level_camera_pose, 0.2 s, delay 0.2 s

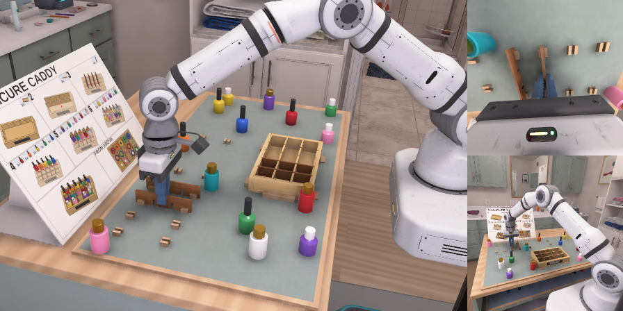R -126 567 800, 0 100 -1, -26 0 -97, 4. Base. Camera 601, 2 50 87, 100 -4 0
R469642450500600499474500403004 B500500500

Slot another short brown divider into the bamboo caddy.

R469638450500600499474500403000
